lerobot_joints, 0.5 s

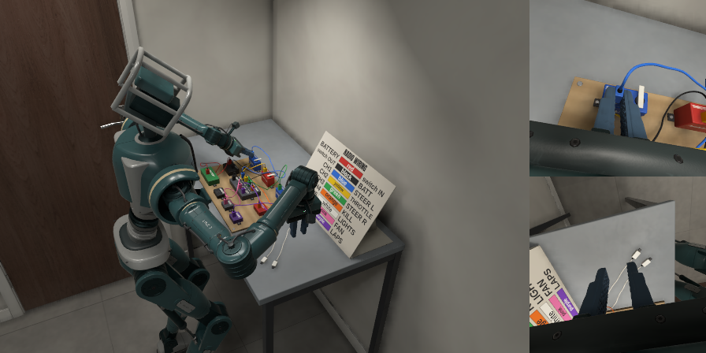R joints 107 84 -91 114 -78 102 -59, 357 -389 202, -1 8 -100, -100 0 1, 25. L joints 66 71 -88 129 18 -59 -100, 487 273 80, 79 0 -61, 0 -100 1, 9. Torso joints 396. Base. Camera -169 -1259 1109, 35 74 -57, 90 -43 -1
{"right_j1.pos": 107.0, "right_j2.pos": 84.2, "right_j3.pos": -91.4, "right_j4.pos": 113.6, "right_j5.pos": -77.7, "right_j6.pos": 101.7, "right_j7.pos": -58.5, "right_grip.pos": 22, "left_j1.pos": 65.5, "left_j2.pos": 71.2, "left_j3.pos": -88.1, "left_j4.pos": 128.7, "left_j5.pos": 17.9, "left_j6.pos": -58.8, "left_j7.pos": -99.7, "left_grip.pos": 8, "t1.pos": 396.4, "forward.pos": 0.0, "left.pos": 0.0, "turn_left.pos": 0.0}

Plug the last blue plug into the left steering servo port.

{"right_j1.pos": 107.0, "right_j2.pos": 83.9, "right_j3.pos": -91.4, "right_j4.pos": 113.4, "right_j5.pos": -77.6, "right_j6.pos": 101.7, "right_j7.pos": -58.5, "right_grip.pos": 22, "left_j1.pos": 64.2, "left_j2.pos": 70.6, "left_j3.pos": -88.8, "left_j4.pos": 127.5, "left_j5.pos": 16.6, "left_j6.pos": -58.0, "left_j7.pos": -99.1, "left_grip.pos": 0, "t1.pos": 395.8, "forward.pos": 0.0, "left.pos": -0.1, "turn_left.pos": 0.0}
